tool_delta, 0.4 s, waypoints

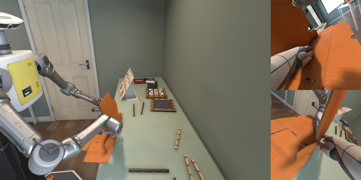R -147 707 766, 0 100 -8, -6 8 100, 41, tips 30 104 101, 25 160 97, 5 162 114, -19 156 105. L -245 773 1012, 11 97 -19, -49 23 84, 36, tips 31 -108 96, 29 -155 104, 4 -165 111, -19 -154 109. Base. Camera 1524, -1 39 92, 100 2 0

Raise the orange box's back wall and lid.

R447493505474499504493t500500500i515486515m500503496r499501500 L499504510494500499528t493528525i500500500m500500499r499498496
